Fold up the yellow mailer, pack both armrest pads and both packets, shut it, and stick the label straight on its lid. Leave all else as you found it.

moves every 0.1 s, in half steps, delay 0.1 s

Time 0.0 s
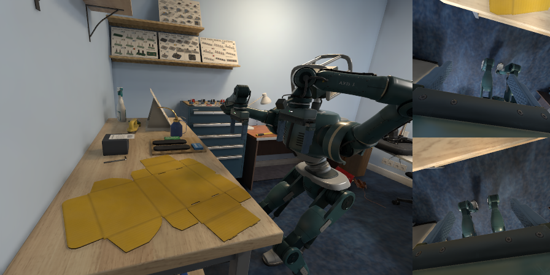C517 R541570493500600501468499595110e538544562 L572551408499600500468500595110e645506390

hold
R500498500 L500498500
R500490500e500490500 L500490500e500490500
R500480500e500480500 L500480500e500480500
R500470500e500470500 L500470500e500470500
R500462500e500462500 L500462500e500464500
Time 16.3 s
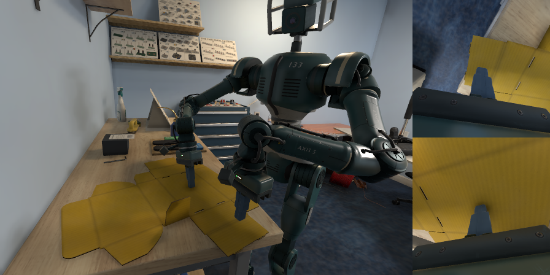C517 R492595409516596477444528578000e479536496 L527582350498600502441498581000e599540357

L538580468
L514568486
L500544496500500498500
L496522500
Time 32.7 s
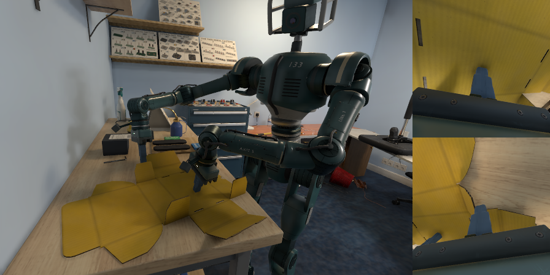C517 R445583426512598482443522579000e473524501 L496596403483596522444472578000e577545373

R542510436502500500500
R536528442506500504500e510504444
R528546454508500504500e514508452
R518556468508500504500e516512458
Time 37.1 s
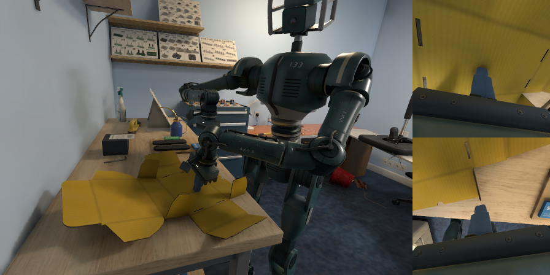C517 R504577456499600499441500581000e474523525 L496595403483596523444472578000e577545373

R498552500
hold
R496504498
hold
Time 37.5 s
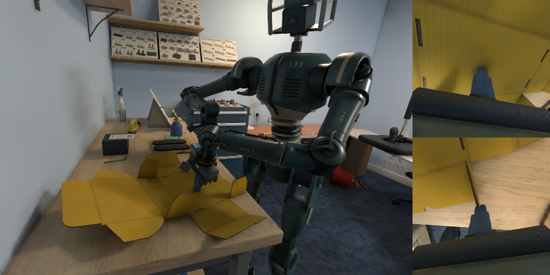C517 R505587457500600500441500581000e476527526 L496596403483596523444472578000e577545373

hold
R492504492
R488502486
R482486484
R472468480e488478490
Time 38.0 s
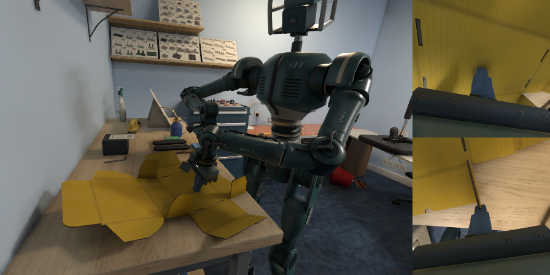C517 R505587456500600500441500581000e476528525 L496595403483596523444472578000e577545373

R462456474
R452456466
R440464458
R432476452498502502500 L506536502500500496500
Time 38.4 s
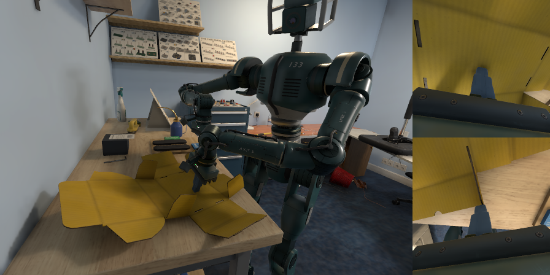C517 R498578451501600501441500581000e474523522 L495595402482596522444471578000e577545373

R430496452
R434512456
R446524466
R460532474
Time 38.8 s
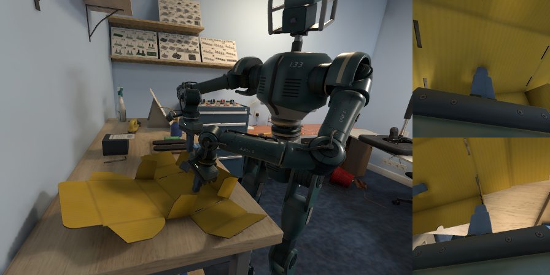C517 R485575441500600500442500581000e472521516 L495595402482596522444471578000e577545373

R472542484
R482548494
R494544502
hold
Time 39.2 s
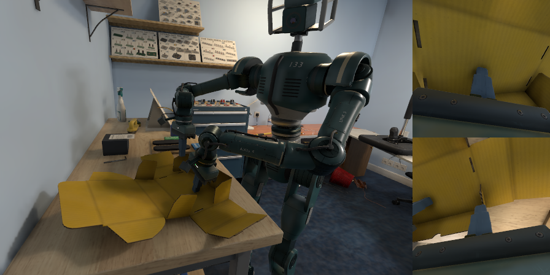C517 R479578437498600498442501581000e472522512 L495595402482596522444471578000e577545373

hold
hold
R504536510 L498486488490512492540
R502536508 L492440472482526490540
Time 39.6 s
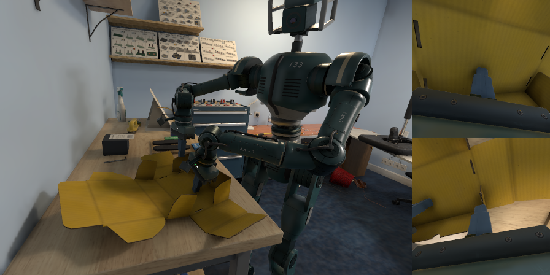C517 R479578436497600497442501581000e472522512 L495595402482596522445472578000e577545373

R504534508 L484406456478540494540
L484404450478552496540
L484422438480568498540
R508530512 L486440426484584498540
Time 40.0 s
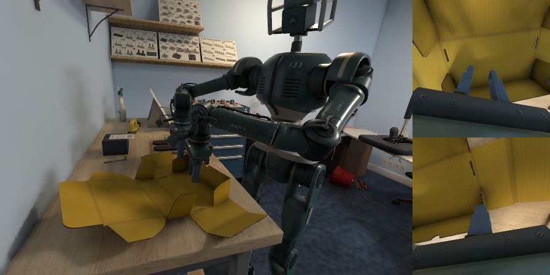C517 R478578436498600498442500581000e472523511 L492577392492599510473488596035e569534369

L488458418486594498540
L488472418488596500539
L486488422490596500500
L486502426492594498500
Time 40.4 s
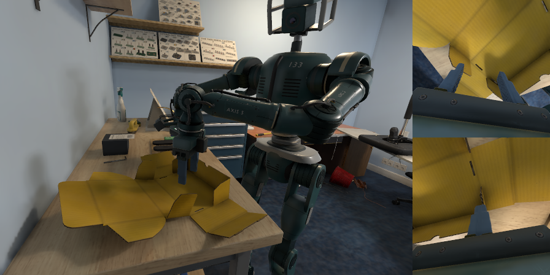C517 R478578436498600498442500581000e472523512 L490568375498600504541497591071e565521366

L490524446494572498500
L494542466494546500500
L496556484496524500500
L498558496
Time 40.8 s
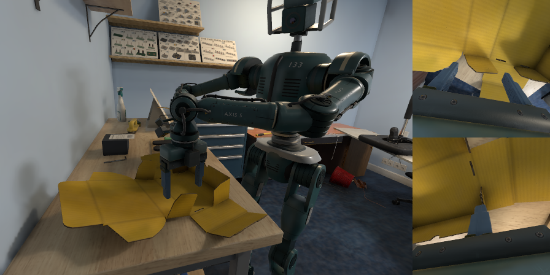C517 R478578436498600498442500581000e472523512 L488574364500600500578500563087e563518367

L506542508
L514516512500500502478
L520492514e524502476
L522476516
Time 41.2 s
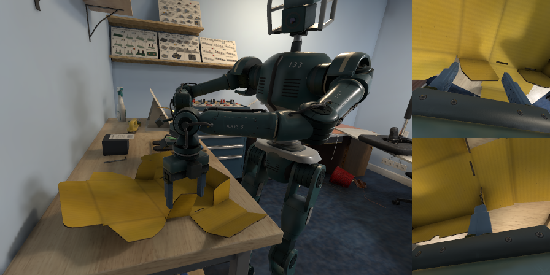C517 R478578436498600498442500581000e472523512 L491581366500600500579500562081e565523367

L528474524
L538484532
L544494536
L546502536
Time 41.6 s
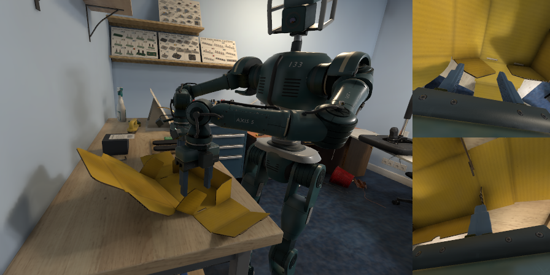C517 R478579436499600498441500581000e472523512 L497575371499600500579501562066e571523362

L546514538
L544526536
L532536526
L518542514502500494500
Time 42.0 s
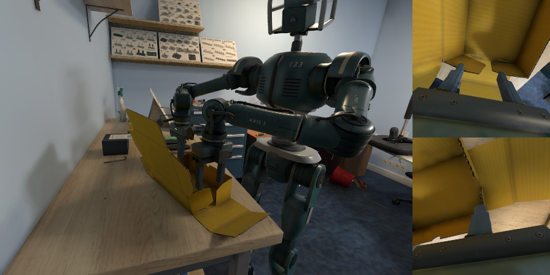C517 R478578436498600498442500581000e472523512 L506576379497600499579503562065e578526358

L508544504
L502546498
hold
hold
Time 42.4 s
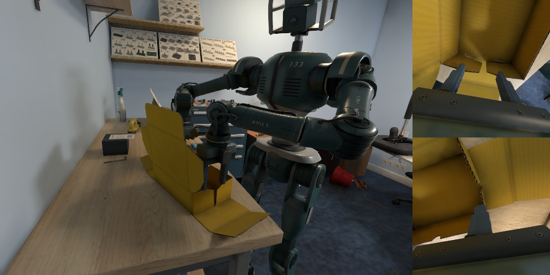C517 R479578436498600498442500581000e472523512 L508577381497600498578504562062e580528358

hold
L502540496506498492500
L506538500506496492500
L510536502506496492500
L512534504504496492500
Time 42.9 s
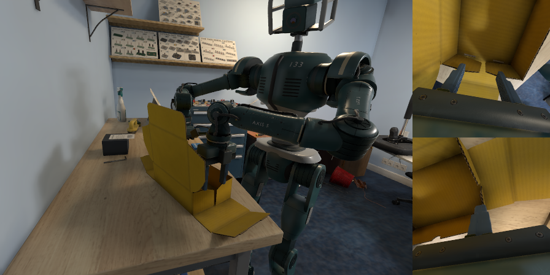C517 R479578436498600498442501581000e472523512 L509577381497600498578504563062e580528358

L512532504
hold
hold
hold
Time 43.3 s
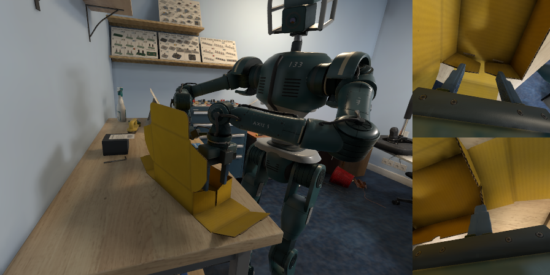C517 R478578436499600499442500581000e472523512 L509578381497600498577503564062e581528357

hold
R498488522500490496500 L504532506
R488452540494484494500 L502534506
R460452562480490494500
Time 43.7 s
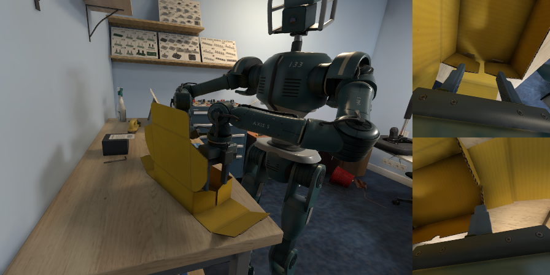C517 R478577438500600499439501579000e472522513 L510578381498600499577502564063e581528357

R436478578472496492500 L502534504504500496500
R422506588472500488500e534464628
R416520584474502488500
R414534578478502490500
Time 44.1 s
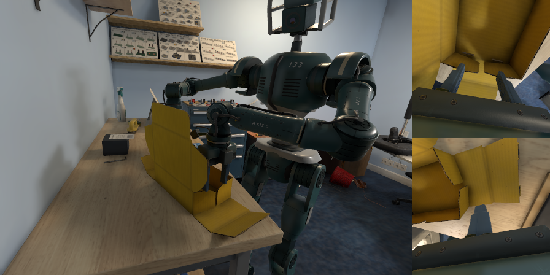C517 R467571454506598482436518575000e476515537 L510578381499600499576501564063e581528358

R418546572482500490500
R436556548482500486500
R460560522478500484500
R480562500476500482500
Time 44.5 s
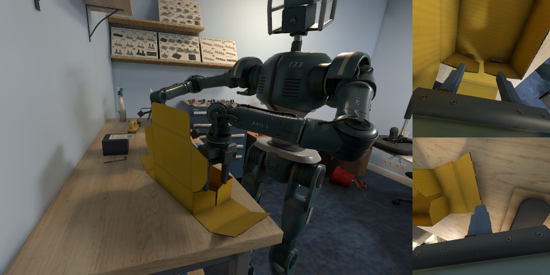C517 R451580469515593466440536572000e481513549 L510578381499600499576501564063e580528358

R490560488478500482500
R504548478486500488500
R514530474494500494500
R512514482498500498500
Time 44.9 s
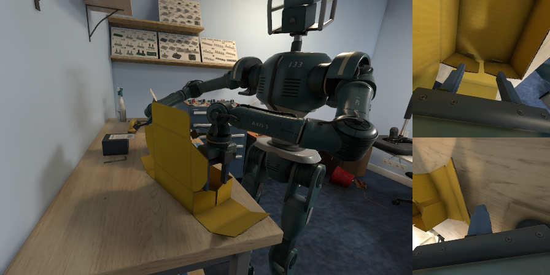C517 R449591467526584453445553565000e481519545 L510578381499600499576501564063e580528358

R504508492
hold
hold
R512502480
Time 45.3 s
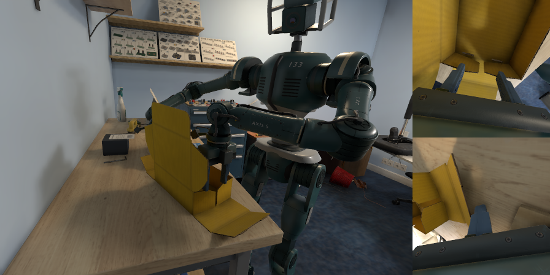C517 R451593465527583452446554564000e481521545 L510578381499600499576501564063e580528358

R528502462
R538496452e494500490
R546490442500498498514e492500486
R544484446502498498500e492500488
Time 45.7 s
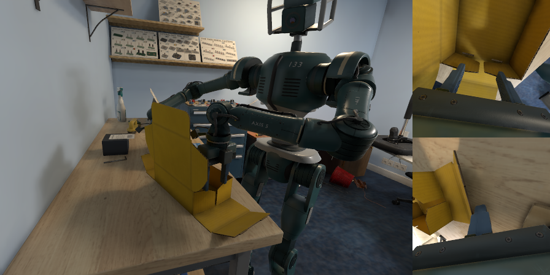C517 R454591461525584451446554564000e481520544 L509578382499600499576501564063e580528358

R524472464504500502528e494492496 L502534502e502508502
R514452478504500504500
R520452472506500504540
R526458460508500506540
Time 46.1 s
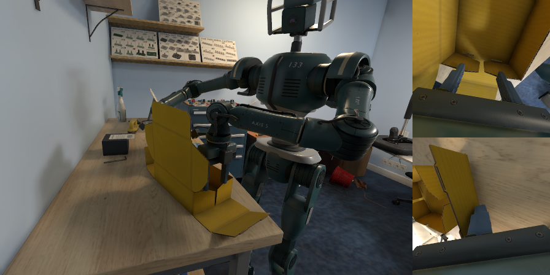C517 R461584453525585454445552565000e479519543 L510578382500600499577501564064e580528357

R530464452506500504540
R528474444504500504540
R522484442504500502540
R518492446502500500540
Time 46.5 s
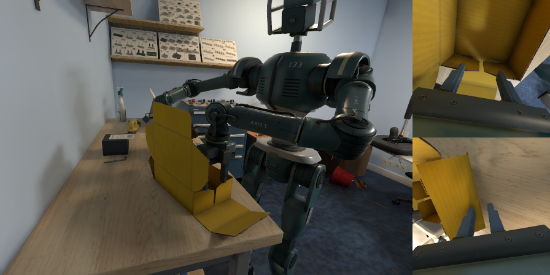C517 R467576444522588458443546567029e477518538 L509578382500600500577500564063e580528358

R514498448500502500536
R514506452
R516512456498500498507
R516520460
